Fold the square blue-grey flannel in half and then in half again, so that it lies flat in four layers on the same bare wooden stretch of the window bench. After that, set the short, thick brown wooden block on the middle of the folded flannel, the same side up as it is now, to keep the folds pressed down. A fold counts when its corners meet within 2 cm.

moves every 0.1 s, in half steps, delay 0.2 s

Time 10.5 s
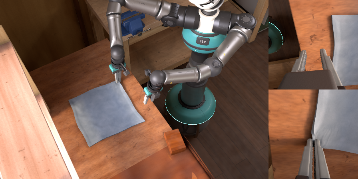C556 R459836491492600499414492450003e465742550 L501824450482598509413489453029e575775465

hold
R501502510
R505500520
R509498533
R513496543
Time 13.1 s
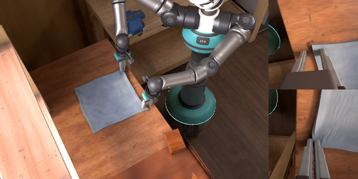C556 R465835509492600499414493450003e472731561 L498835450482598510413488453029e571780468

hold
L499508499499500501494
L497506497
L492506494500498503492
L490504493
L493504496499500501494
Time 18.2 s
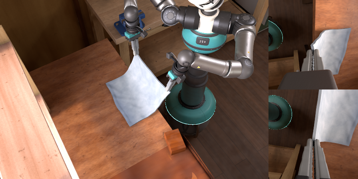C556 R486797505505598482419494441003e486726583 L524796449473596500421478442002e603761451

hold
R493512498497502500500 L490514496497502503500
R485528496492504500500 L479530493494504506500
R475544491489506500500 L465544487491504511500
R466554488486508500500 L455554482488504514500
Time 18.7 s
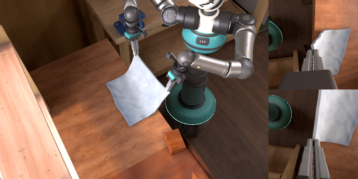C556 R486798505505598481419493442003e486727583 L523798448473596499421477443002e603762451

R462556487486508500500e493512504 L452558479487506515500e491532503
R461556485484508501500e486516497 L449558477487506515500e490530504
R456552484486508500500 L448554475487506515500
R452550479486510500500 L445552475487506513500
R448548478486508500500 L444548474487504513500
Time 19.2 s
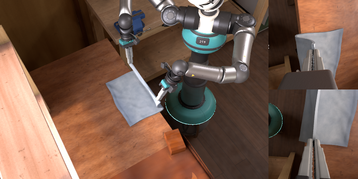C556 R477812502504595469415487448003e483731583 L511812444462592492422463449002e601770451

R447540477487508501500 L442542472488504514500
R455530480490506501500 L452532477490504510500
R466520483494504500500 L466520483493502507500
R480508491497502500500 L482508490
R494502497
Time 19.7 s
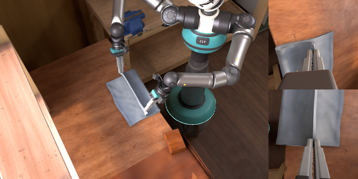C556 R464824496502591458412482456003e476739580 L497824437451586485424450458002e593778454

L501500499
hold
hold
hold
R487498496 L487500496
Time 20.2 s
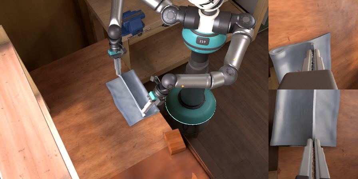C556 R461825495502590456412481457003e475740579 L494825436450585483425448459002e591779455

R473498487 L473500490
R459502481499502499500 L459502484
R452506477 L454506478
R452514477 L455514480
R459524481 L461524482499502501500
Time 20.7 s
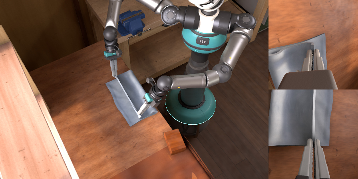C556 R456825492502590456411482458003e473743578 L489825433450585484425448459002e585779458

R475526488 L475526488
R489522494 L489522494
R497512497 L497514497
hold
R499500501
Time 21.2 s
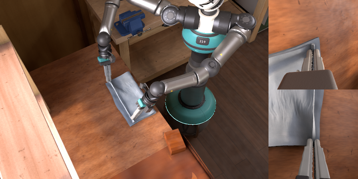C556 R447831488502590456411482458003e468750573 L481831430450585484425448460002e573779467

R500498500499500501500
hold
R500500500
L499498499
R497496500 L490492496499500501500
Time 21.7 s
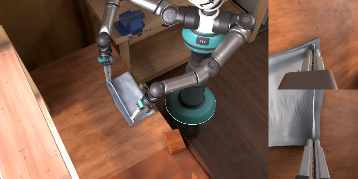C556 R447831488502590456411481458003e468750573 L481831430449585484425448460002e573779467

R496492499 L482488493497500506500
R494498497 L480498494497500506500e486486514
R496506499 L486508494497500506500e487486507
L493506493e493492504
L497502497500500503500e500496500
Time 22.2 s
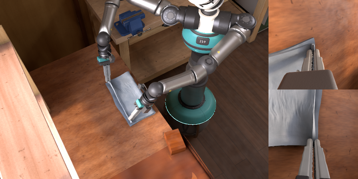C556 R446831488502590456411481458003e468750572 L477831428447583482427445461002e570777469

R501500499
hold
hold
hold
R496498499500500500510 L499496499499500501511
R492498497500500500515 L494494497497500503516
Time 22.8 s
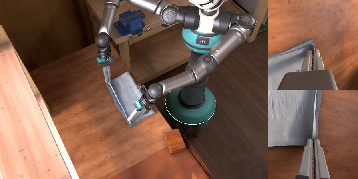C556 R446831488502590456411481458003e468750572 L477831428446582482428443461002e569776470

R486500491499502501500 L490494493497498506500
R482502490497502506500 L487498493497498508500
R478502488496502510500 L485500493494500511500
R475500488494502511500 L483500491493500513500
R476500490493504513500 L483500491493500513500
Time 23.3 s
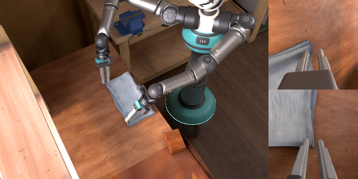C556 R443831486499589454411478459018e467752571 L474830426442579479431439461018e569776470

R479498490494504511526 L483500491494500511518
R489490491497506506500 L492494494494502506500
R500480492501510499500 L500486500493506498500
R512466486507518493500 L510476502486516491500
R517454475509528489500 L514468503482524487500
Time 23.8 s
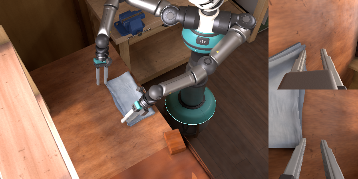C556 R438830483490587451412469464036e467752571 L471829425435572476436431467035e570778469

R523456466509532489500 L520468506480526486500
R526464461509532489500 L521472507479526484500
R530472454509534489500 L525480509479526484500
R530478451510536490500 L528484509482528484500
R532482450509536492500 L530486508482528484500
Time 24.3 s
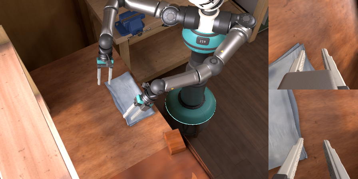C556 R444819474487591461403480487044e464755565 L476821426439576476423437494036e575773464

R533486448509536492500e499604398 L530490510483528486500e527478482
R536490445509536492500e509570388 L532492510482528487500
R539494443509534494500e517548391 L534494509482528484500
R541498441509534494500e523530397 L532496510482528484500
R541498441507534496500e523504406 L531498512483530486500
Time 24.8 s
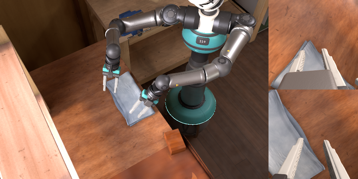C556 R452815461484595473402488516044e462782541 L483819428444580478418448523036e583768459

R541500441507534499500e524490416 L534500509483530486500
R539500443507536499500e527480421 L534500509485530484500
R538502444506536497500e529474424 L531502512486530486500
R538504444506536497500e534472428 L532504510485530487500
R539508445506536500500e538468430 L531506509485530487500
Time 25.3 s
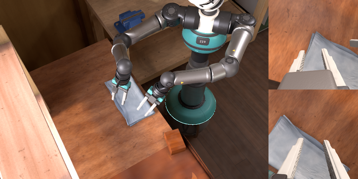C556 R463815445480597486412488546044e469783515 L492818431449584479422466553036e589764455

R538510447506534503500e542466434 L530508508485530484500
R532516450504534501500e549478436 L528510509486530486500
R530522451504534501500e558488439 L527514510487530487500
R528528457504532504500 L524518507487528487500
R523530466504528504500 L518520505489524489500
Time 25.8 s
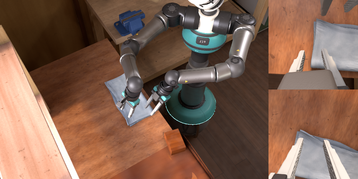C556 R474818429477597500435484574044e480775496 L502820434455587481440486579036e595762453

R513530479503522503500 L511520503492518491500
R507524487500514503500 L506516503494512494500
R503514494499506501500 L503508503497506497500
hold
R500502500500500500500
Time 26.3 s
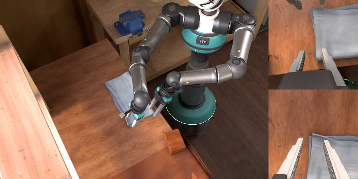C556 R478825422474596508453480586044e493774485 L505825435459589482454498589036e597763452

hold
hold
R500502500 L500502500
R500512500 L499512501
R501524501 L497522506501502501500
R500536503 L496532507
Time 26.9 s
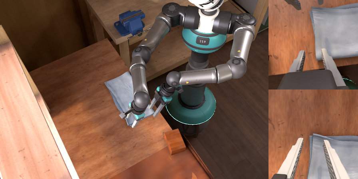C556 R478825422474596508453480586044e494775484 L505825435459590482455498589036e597763452

R499542501 L497536506
R500536500 L497530503
R500524500 L499522501
R500514500 L499514499
R499510501 L499508499
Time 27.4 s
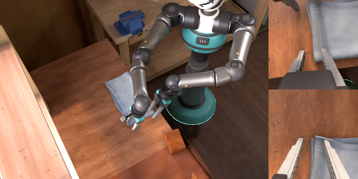C556 R478834423474596508453480586044e494779485 L505833436459589483455497589036e596768452

L497508497
hold
L499506499
hold
hold
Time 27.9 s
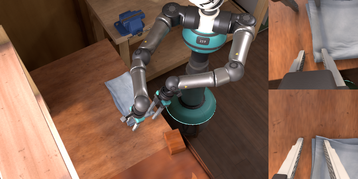C556 R478835422474596507453481586043e493780485 L504835436458589483456497590036e595769453

R497510503501500501492 L497506500501500499493
R497508506 L497506503
R493508510503502500487 L497506503499500499489
R493508513 L497506503
R491506511503500500490 L499506501499500499492
R491506511 L499506504
R493506510501500501491 L499508501499500499493
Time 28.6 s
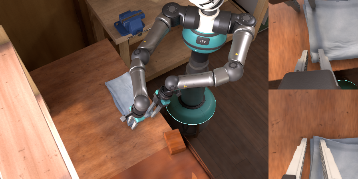C556 R478835423474596507453481586027e492780486 L503835437458589483456496590022e595769453

R494506508 L499508504
R496506507501500499495 L500508503
R494508508501500499495 L499508504
R496506507 L497508506
hold
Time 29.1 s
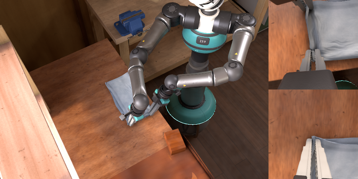C556 R477836425474596508453480586005e490781488 L503834438458589483456497590007e594769453

hold
hold
R497494497499500499500 L500494500
R499478490494500497500 L500480492
R502456476487500493500 L502458476
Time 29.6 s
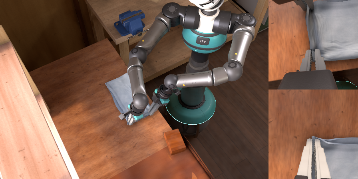C556 R477835426474596507453481586004e489781489 L503834439458589482456497590007e594769453

R503440463480498491500 L503442463501500499495
R505438453476498490500 L506438455
R505444448475496488500 L506446449500500500500
R507452441472496485500 L507454441
R507462438469496485500 L505462439
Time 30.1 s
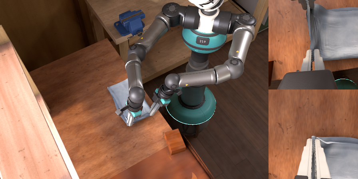C556 R477822417482598492451498587004e488776489 L503821430459590483456497590004e594764453

R505474448473498487500 L505474451
R503484463480498491500 L506486463
R502492479487498496500 L503494480
hold
hold
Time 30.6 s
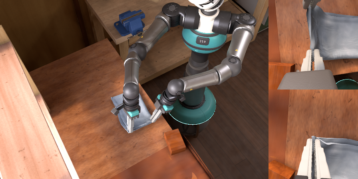C556 R479815405493596471450521584004e489772487 L505814417459590483456497590004e592762454

hold
hold
R499500504 L500500503
R493496518503502500500 L494496517504502501500
R485490537506502500500 L485490534506504503500
R476488559507504502500 L476490559507504504500e503490500
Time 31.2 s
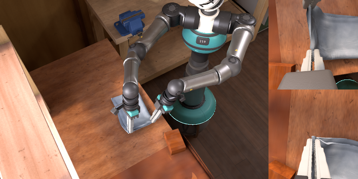C556 R479814404494595469449523583004e488773488 L505814417459589483456497590004e591762454

R469490577510506502500 L469492577510506507500e506490500
R465496587510504502500 L466498583510508507500
R466504589510504502500 L466504586511508506500
R466510589510506502500 L465508587511508506500
R468512584510504502500 L468510582510506507500
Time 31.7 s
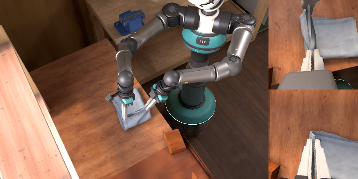C556 R471812423491597477452516586004e477775499 L497812435453588492461488591003e592761454

R473510567508502500500 L475510563508504506500
R482508548507502502500 L481508546504504504500
R493506524 L490506524
R497504508
R500502500501502499500
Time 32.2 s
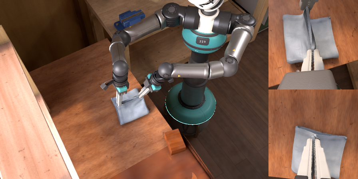C556 R464815441488598484455510589004e468777514 L490815453449586500466480592003e588764456

R499500499
R499498499500500500500
R500500500
hold
R500500503 L500500503
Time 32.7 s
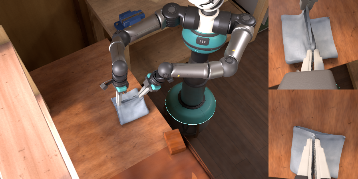C556 R464815441489598484455509589004e468777515 L490815453449586500466480592003e588764456

R496502513 L494500514
R490506524 L490504527
R484514535 L484510541e483496508
R482522542 L481518546e477496511
R482532542 L481528544
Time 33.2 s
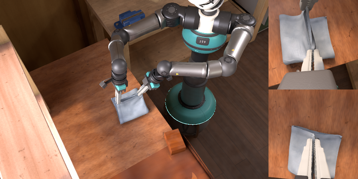C556 R463816445489598484455509589004e466778518 L488816457449586500466480592003e587764456

R484538535 L484538538
R488542528 L488542531
R491542520 L491542522
R493534513 L494534514
R496524507 L497524506
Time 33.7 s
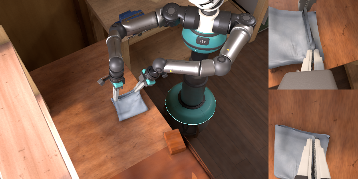C556 R459824454489598484455509589004e463779530 L484823467449586500466480592003e582766459

R500512503
L500504500
hold
hold
R499500501 L501500504
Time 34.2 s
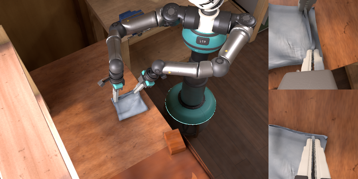C556 R458830456489598484455509589004e463780533 L483829469449586500467480592003e581769460

R499500501499500499510 L500498508500500500510
R497500503 L498498507
R496500507500500500513 L496498507500500500509
R494500514503500503500 L494498511503500500500
R493502518506500503500 L491500517504500501500
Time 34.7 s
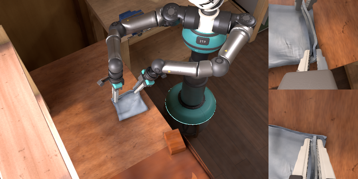C556 R457830457490598484455510589018e462780533 L483829470449586500467480592017e580769460

R490504521510500504500 L490500524507502504500
R488504525511500506500 L488500525511504506500
R490500524513502507500 L490500524514504506500
R490496521514502506500 L490498521513504507522
R497488508508496503500 L494488511507502504500
